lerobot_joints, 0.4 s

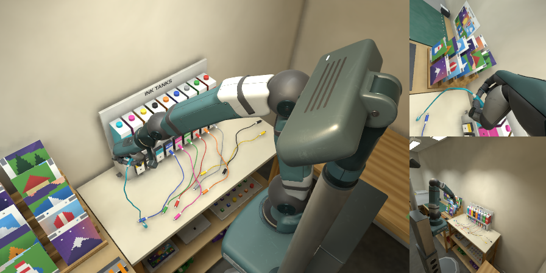R joints -25 4 124 12 -11, 497 217 365, 10 -8 -99, 83 56 4, 0, tips 18 36 106, 19 56 108, 7 45 62. Torso joints 788. Base. Camera -111 531 1197, 46 -50 -74, -73 -68 1
{"j1.pos": -25.3, "j2.pos": 4.1, "j3.pos": 123.9, "j4.pos": 12.0, "j5.pos": -10.7, "grip.pos": 0, "thumb_x.pos": 18.0, "thumb_y.pos": 35.6, "thumb_z.pos": 106.0, "index_x.pos": 18.9, "index_y.pos": 56.4, "index_z.pos": 107.6, "middle_x.pos": 6.8, "middle_y.pos": 45.1, "middle_z.pos": 62.4, "t1.pos": 787.9, "forward.pos": 0.0, "left.pos": 0.0, "turn_left.pos": 0.0}

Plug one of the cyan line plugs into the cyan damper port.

{"j1.pos": -25.7, "j2.pos": 4.2, "j3.pos": 124.1, "j4.pos": 11.3, "j5.pos": -10.6, "grip.pos": 0, "thumb_x.pos": 19.0, "thumb_y.pos": 47.0, "thumb_z.pos": 101.1, "index_x.pos": 21.7, "index_y.pos": 41.9, "index_z.pos": 97.6, "middle_x.pos": 6.8, "middle_y.pos": 46.1, "middle_z.pos": 61.4, "t1.pos": 787.9, "forward.pos": 0.0, "left.pos": 0.0, "turn_left.pos": 0.0}
